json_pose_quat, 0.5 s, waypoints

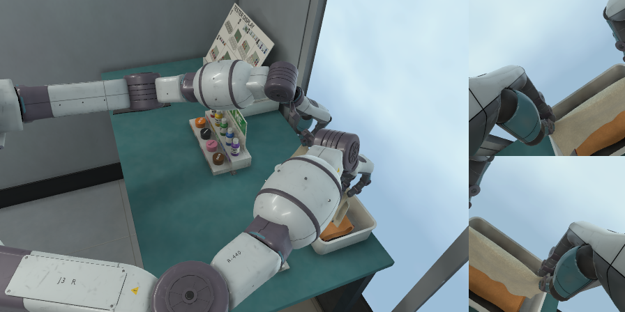R 995 -207 222, 0 0 -100, 100 9 0, 2, tips 20 43 153, 31 62 155, 6 68 151. L 995 -5 232, 1 -1 -100, -100 7 -1, 0, tips 22 -46 152, 29 -57 153, 7 -57 153. Base. Camera 457 -675 968, 28 65 -70, 93 -36 4
{"right": {"position": [0.995, -0.207, 0.222], "rotation": [0.001, -0.673, -0.740, 0.001], "gripper": 0.002, "thumb": [0.020, 0.043, 0.153], "index": [0.031, 0.062, 0.155], "middle": [0.006, 0.068, 0.151]}, "left": {"position": [0.995, -0.005, 0.232], "rotation": [0.001, -0.682, 0.731, -0.005], "gripper": 0.000, "thumb": [0.022, -0.046, 0.152], "index": [0.029, -0.057, 0.153], "middle": [0.007, -0.057, 0.153]}, "base": [0.000, 0.000, 0.000]}

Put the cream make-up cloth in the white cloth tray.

{"right": {"position": [0.972, -0.208, 0.168], "rotation": [-0.003, -0.670, -0.743, 0.001], "gripper": 0.000, "thumb": [0.025, 0.073, 0.141], "index": [0.028, 0.042, 0.146], "middle": [0.006, 0.068, 0.150]}, "left": {"position": [0.980, -0.006, 0.178], "rotation": [0.001, -0.682, 0.731, -0.001], "thumb": [0.025, -0.071, 0.142], "index": [0.028, -0.041, 0.146], "middle": [0.007, -0.051, 0.150]}}
